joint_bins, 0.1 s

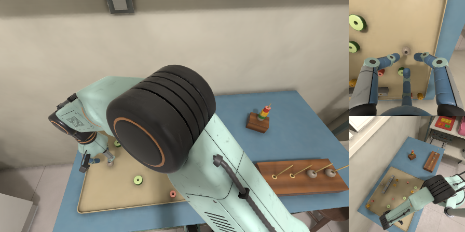R joints -51 37 85 -9 53 0, 336 446 884, 0 0 -100, 55 84 0, 37, tips 0 -26 147, 23 13 147, -23 13 147. Torso joints 228. Base. Camera 50 201 1469, 61 -7 -79, -11 -99 0

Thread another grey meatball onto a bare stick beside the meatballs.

128 130 129 128 125 128 67 128 128 128 128 128 128 128 128 128 128 128 128 128
